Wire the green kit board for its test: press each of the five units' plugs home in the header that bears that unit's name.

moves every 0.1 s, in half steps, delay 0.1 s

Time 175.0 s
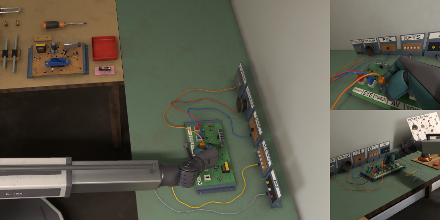C557 R560836429486568572598501518000t515533621i516560622m507533570r492529564l483531557e517799381

R498508501500506500500
R499508502
hold
hold
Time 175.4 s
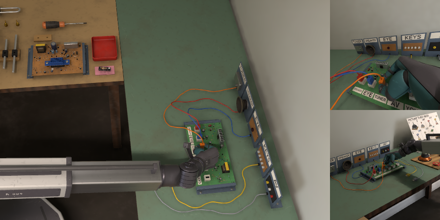C557 R560836429486568572599501517000t515533621i516560622m507533570r492529564l483531557e517800381

hold
Rt501525488i504475490m500500501
R497510503t503533482i507466484
Rt503533482i506465483
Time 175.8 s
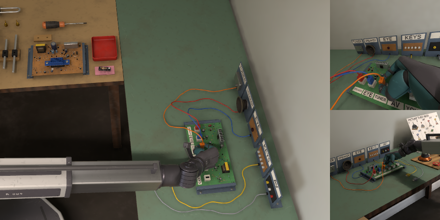C557 R560836429486568572599502517000t515534621i518560622m507533570r492529564l483531557e517800381

R497510503t503535481i505463481
R495516504m500500499
R493520504
R495524504499500502500
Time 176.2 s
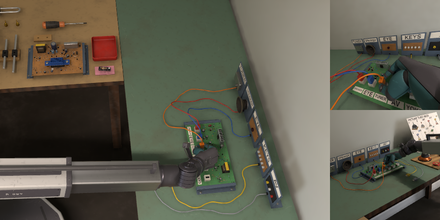C557 R560836429487567573599501517000t515534621i517560622m507533570r492529564l483531557e516800381

R495528504t505534481i506463481
hold
hold
R499510502
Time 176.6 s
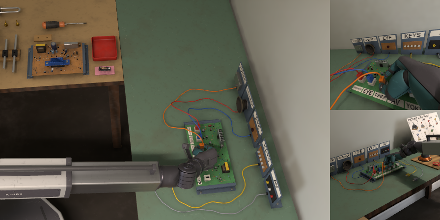C557 R560837429487567573599502516000t516536620i517562622m507533570r492529564l483531557e516801381

R501504502
R501500502498500501500
R500496500498502501500
hold
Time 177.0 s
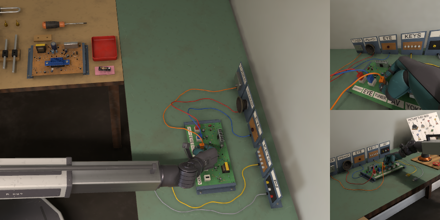C557 R560837429487568572599502516000t515535620i516562622m507533570r492529564l483531557e516800381

R500498500500502500500t506531484i507465484
Rt505528487i505468487l500499500
Rt504521492i504477492m500499499r500499498l500500499
Rt504520492i504478493m500500499
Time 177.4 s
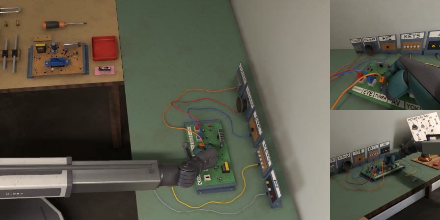C557 R560837429488568572599502515000t514535621i517561622m507533570r492529564l483531557e515800382

Rt504524489i503474490l501500500
Rt503520492i501478493
R502502501t500507498i498492498r500501500l500500501
R502506501t500499500i499501500
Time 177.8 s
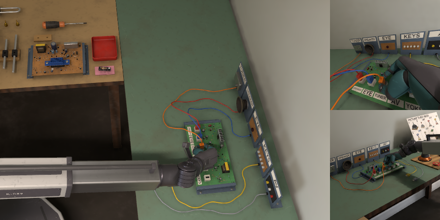C557 R560837429488568572599502515000t515534621i518561622m507532569r493528563l483531556e515800381

R502506501i500502500
R504502499i500501500
R500484485
R494464469t499499499i499502500m500500501r500500501
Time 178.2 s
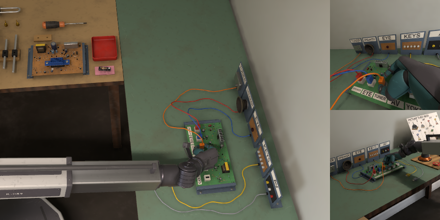C557 R560837429488568572599502515001t515532622i518563622m507532569r493529563l482531556e516800382

R478454450t500495500i499506501m500500504r500500502l500500502
R460454438499500498500t500492501i498509501m500501510r499500507l500499506
R443466437i498506501m500500509l500500510
R433480437498500499500i499502500m500502509l500500505
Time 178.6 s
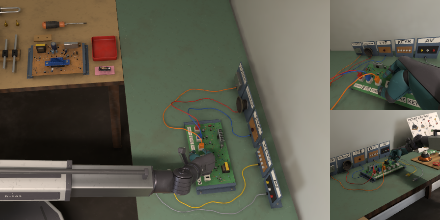C557 R554828417489568572599501515010t515527622i516570623m507533576r492529568l482531560e510793373

R426496439m500502506r500501503l501500505
R424510442499498498500m500503505r500501503l501500505
R426528448499498498500m500501503r500501503
R432540456i499500500m499502503r499501503
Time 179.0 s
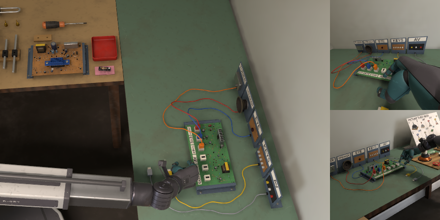C557 R538827405490569571599499515014t515525622i516571623m507535584r492530574l483530567e494791362

R448546469498500499500r499501503l500501502
R468546482m500501502
R487536491l500501501
R497522497l500501501
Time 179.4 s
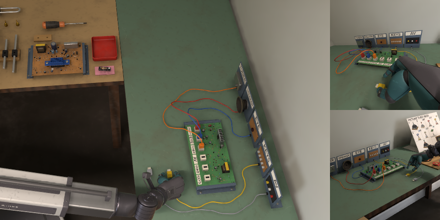C557 R528837399491570571599499514014t515524622i515571623m506536587r491531578l482531569e482798356

R500510500l500501501
Rl500501501
hold
R502500499
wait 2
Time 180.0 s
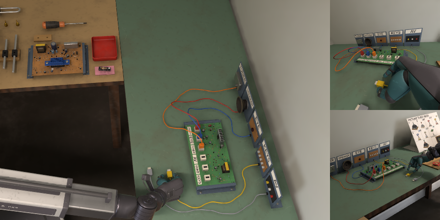C557 R528839398490570571599499515014t515524622i515571623m506536587r491531578l481532570e482800356

hold
R505506511
R510512522
R510524520
R506532513498502501500t500503500i500496500
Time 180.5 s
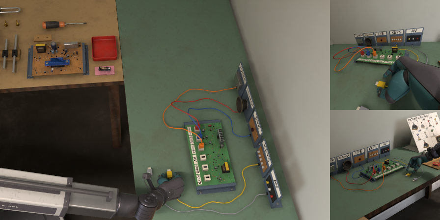C557 R529840400490570571599499515014t515524622i515571623m506536587r491531578l481532570e483801358

R502528506t501504499i501494499
R501518502t501508498i502489499m500499497r500499497l501500499
R502510499t500501500i500499500m499500500r501500500l501500501
Rt500504499i500497499m500500499r500500499l501500500
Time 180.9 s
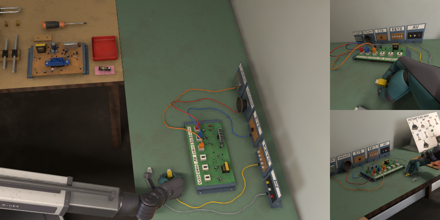C557 R530845402491571570599499514007t516529621i516564622m506536586r491531578l481532570e484806360

Rt499498501i499504501m500500501r500500501l500501501
R501502502t498500501i500499500m500500501
Rt499503501i500501500
Ri500498500
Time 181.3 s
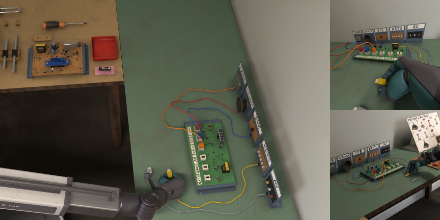C557 R530846402491571570599499514005t516530621i515565623m506536586r491531578l482532570e484806359

Rt499504500i501496499
Rt498505500
Rt498503499i500498500r500500499
Rt499510496i501492498m500499497r500499497l501499499
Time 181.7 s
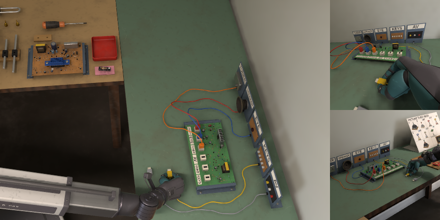C557 R530846402491571570599499514002t517532623i516563622m506536587r491531578l481533570e484806359

Rt500516493i502485496m500498496r500499496l501499496
Rt500518493i503482495m501498496r500499496l502499496
Rt500514495i502486497m501498496r500499496l502500496
Rt499508497i501491498m500498496r500499496l502500496
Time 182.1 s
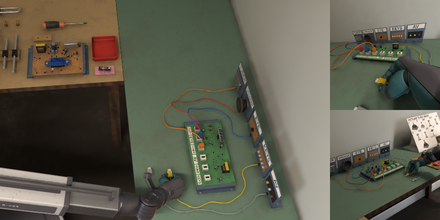C557 R530846402491571570599499514000t517534621i516562622m506534583r491530575l482532567e484806360

Rt499510496i501489497m500499496r500499496l501499496
Rt500512496i502488497m500499496r500499496l501499496
R500494500497500497500t500515494i502485496m500499496r500499496l500499496
R502482501494500491500t500513495i502487496m500499496r500499496
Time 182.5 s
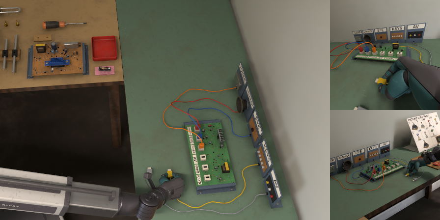C557 R530846402491571570599499514000t517534621i516562622m507533578r492529571l484531561e484806360

R502470501488500485500t500507497i501492498m500499496r500499496l500500497
R505466503482502480500t500506498i501493499m500500496r500500496
R507466502477502475500t500507498
R509468504474504474500m500501498l501501501
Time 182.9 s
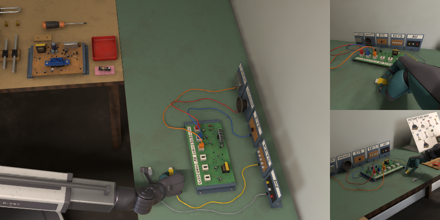C557 R531839402503580560598486514000t516533621i516562622m507532573r492528566l483530557e479799363

R513470503474506474500r500501498
R515474502475508476500
R517476502473508478500
R521476502472510481500t501510497i501492498m500500499r500500497
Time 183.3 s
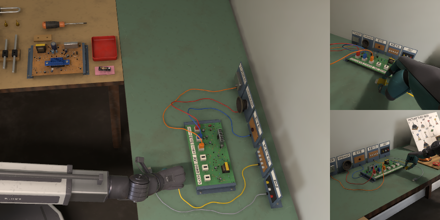C557 R534834402519587545595473513000t516533622i516561622m507533572r492529566l484531557e476794368

R524478504471512483500t501508498i501494499l500499500
R525480501469512484500t501509497i501493498
R529482500469512486500t501510497i501490498
R532486504468514490500t502512496i502488497m500500499l500500501
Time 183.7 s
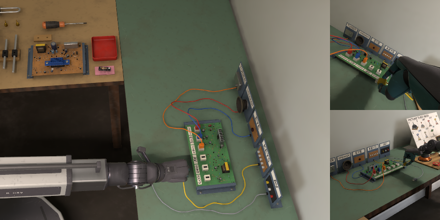C557 R539829401533592523592464513000t516534622i516562622m507533571r492529564l483531557e474790376

R534488503467514494500t502513495i502486496
R534490503466514497500t502515495i503484496
R535492501465514499500t501517493i502483495
R535496501464514504500
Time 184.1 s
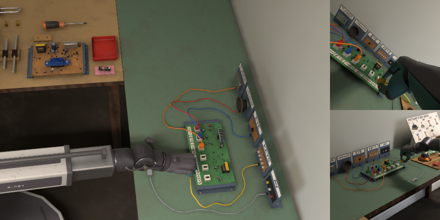C557 R547826401538593498592463513000t517534622i516562622m507533570r492529564l483531557e479787387

R534500503465512507500
R534502503465510509500i503483495
R532504502465510509500
R530506502466508511500t501513495i502486496l501501500
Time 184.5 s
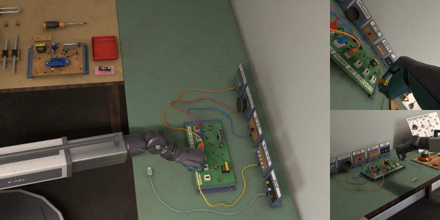C557 R554826401532590471595471514000t517534621i516562622m507533570r492529564l483531557e488785398

R528508505466506513500t501515494i502484495
R526512505467506515500t501514495i502486496
R524514506467506515500t500508497i501492498
R524516504467504515500t500506498i501494499
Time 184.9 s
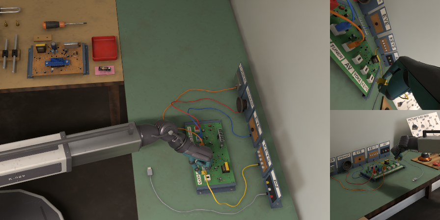C557 R559828401521583448598485515000t517534622i516562622m507533570r492529564l483531556e498785409

R520516505471502514500m500500501l501500501
R516514504476500513500l501500502
R511512503486500508500
R511510501493500504500
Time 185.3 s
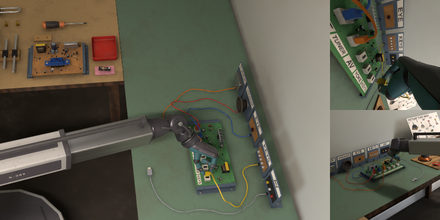C557 R563831401513572432599497516000t517533622i516562622m507533571r492529564l483531557e507789417

R508508500
hold
hold
hold
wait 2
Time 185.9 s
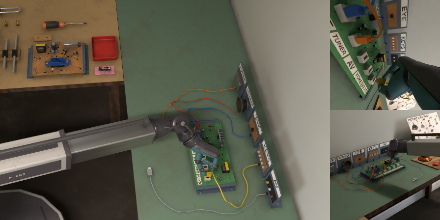C557 R564832401512571431599498516000t517533622i516562622m507533571r492529564l483531557e509791419

R501504502496500501500
R501506504492500502500
R501506502492500502500
R500506500
R500506500
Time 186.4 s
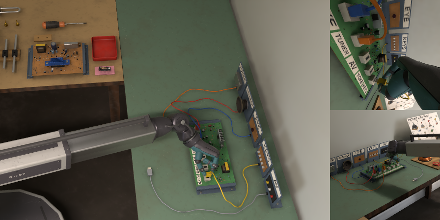C557 R564833402511568428599500516000t517533622i516562622m507533571r492529564l483531557e509792420

R500506500
R500506500
R500506500
R502506499t502507498r499500499
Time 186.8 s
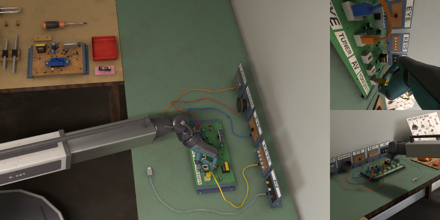C557 R564834402511568428599500516000t516533622i516562622m507533571r492529564l483531557e509793420

R501506498t502509497i501491498
R499506498t503511497i501489498l500500501
R499506498t503512496i502488497m500500499
R499508498500496500500t503514495i502486496l501500500
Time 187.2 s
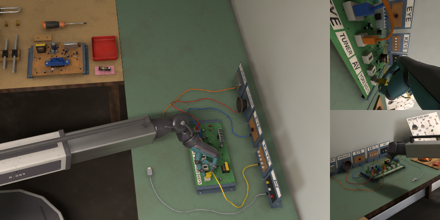C557 R564834402511568428599500516000t516534621i516562622m507533571r492529564l483531557e509794421

R499508496500494500500t504515494i503484495l501500500
R499508496502492499500i503482495
R499510496
R501510496500510500500t503514495
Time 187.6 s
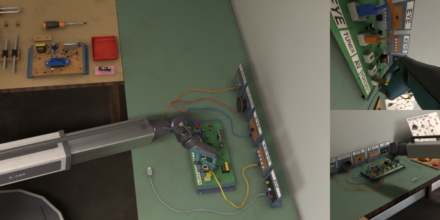C557 R564835402515568429598499520000t516536621i516563622m507533570r492529564l483531557e507794419

R503510497500524500500
R501510498501516502500
R499510498501498502500
hold
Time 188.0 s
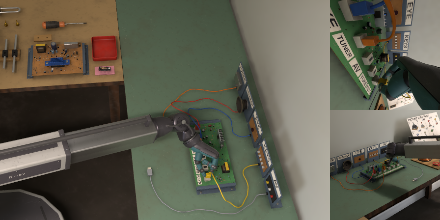C557 R564835402508568427599499511000t516535621i516562622m507533570r492529564l483531557e510795422

hold
hold
R497508497t505524490i505472490m500500501l501500501
R495508495501500502500t506532483i507464483
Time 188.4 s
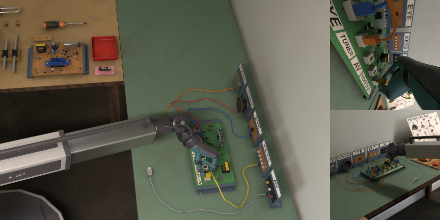C557 R564835402510568428599499513000t516535621i516562622m507533570r492529564l483531557e510795421

Ri508463483
R496512495i508462482m500500499
R495516495i508462483
R492520494l501500500
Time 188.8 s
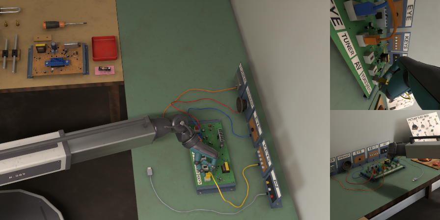C557 R563835401511568428599499514000t517537621i516563622m507533571r492529564l483531557e509795421

R492524494t504532482
R494526493
R496524493
hold
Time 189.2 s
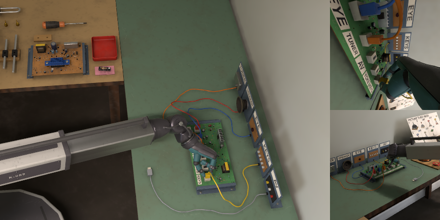C557 R563837401511568428599499514000t515539620i515565623m507533570r492529564l483531556e508796421

R499508496
R501502498
R502496499501498502500
R502494499501496502500
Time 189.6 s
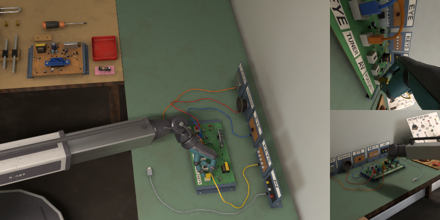C557 R563837401511568428599499514000t515539620i515565623m507533570r492529564l483531556e509796421

R502494499t504527484i507464485r500500498
Rt503529483i507463484
Rt504531481i508461483
hold
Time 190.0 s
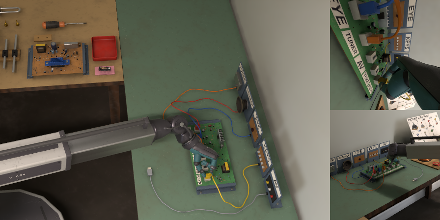C557 R563836401511569428599500515000t516538620i516564622m507533570r492529564l483531556e508795420

hold
R501502502t501517492i503480494r500500499
R502508501t500501500i500499500r500500501l500500501
Rt501500500i500501500r499500500l499500500
R502502501t501500500r500500499l501500500
